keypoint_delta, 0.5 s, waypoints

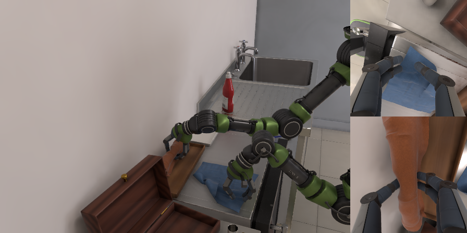R -47 778 1167, -37 92 13, 86 40 -32, 28, tips 0 -22 145, 12 23 147, -12 22 146. L 193 798 901, 1 100 1, -100 1 8, 23, tips 0 20 145, 12 -19 146, -12 -19 146. Base. Camera 856, -2 46 89, 100 5 0

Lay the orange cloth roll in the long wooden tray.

R513540497515508492489495502t500516494i500486495m500486496 L500500500496500500505499499t500500500i500499500m500500500 B500500500
